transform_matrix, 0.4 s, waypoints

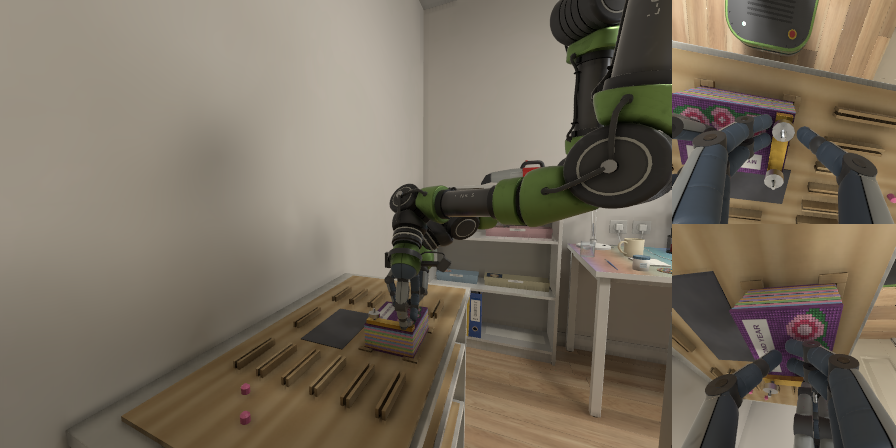R 449 45 88, 18 39 -90, -98 4 -18, 4, tips 0 -11 145, 12 10 147, -12 10 146. L 413 133 92, 0 0 -100, -9 100 0, 27, tips 0 23 146, 12 -21 146, -12 -21 147. Base. Camera 242 731 357, 48 -87 -11, -88 -48 -3
right matrix: 0.038 -0.982 0.185 0.449 -0.920 0.037 0.390 0.045 -0.390 -0.185 -0.902 0.088; gripper: 0.004; thumb: 0.000 -0.011 0.145; index: 0.012 0.010 0.147; middle: -0.012 0.010 0.146
left matrix: -0.996 -0.089 -0.001 0.413 -0.089 0.996 0.002 0.133 0.000 0.002 -1.000 0.092; gripper: 0.027; thumb: 0.000 0.023 0.146; index: 0.012 -0.021 0.146; middle: -0.012 -0.021 0.147
base: 0.000 0.000 0.000

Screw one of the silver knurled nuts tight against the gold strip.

right matrix: 0.035 -0.983 0.180 0.448 -0.921 0.038 0.387 0.043 -0.387 -0.179 -0.904 0.079; gripper: 0.013; thumb: 0.000 -0.011 0.146; index: 0.012 0.027 0.152; middle: -0.012 0.010 0.147
left matrix: -0.988 -0.156 -0.004 0.412 -0.156 0.988 0.001 0.134 0.003 0.001 -1.000 0.090; gripper: 0.020; thumb: 0.000 0.018 0.145; index: 0.012 -0.019 0.146; middle: -0.012 -0.017 0.146
